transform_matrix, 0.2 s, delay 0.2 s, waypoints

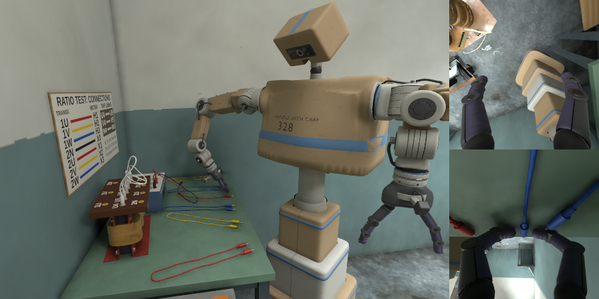R -20 -478 1, -41 36 -84, -66 -75 0, 25, tips 0 -21 130, 0 20 130. L 251 330 182, 0 0 -100, 47 -88 0, 126, tips 0 75 146, 0 -74 147. Base. Camera 880 400 531, -69 -69 -23, -70 71 -3
right matrix: 0.629 -0.659 -0.413 -0.020 -0.552 -0.752 0.359 -0.478 -0.547 0.002 -0.837 0.001; gripper: 0.025; thumb: 0.000 -0.021 0.130; index: 0.000 0.020 0.130
left matrix: 0.881 0.473 -0.005 0.251 0.473 -0.881 0.000 0.330 -0.004 -0.002 -1.000 0.182; gripper: 0.126; thumb: 0.000 0.075 0.146; index: 0.000 -0.074 0.147
base: 0.000 0.000 0.000

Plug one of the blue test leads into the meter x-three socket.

right matrix: 0.630 -0.658 -0.413 -0.018 -0.552 -0.753 0.358 -0.480 -0.546 0.002 -0.838 0.000; index: 0.000 0.021 0.131
left matrix: 0.881 0.473 -0.004 0.251 0.473 -0.881 0.000 0.330 -0.004 -0.003 -1.000 0.182
base: 0.000 0.000 0.001
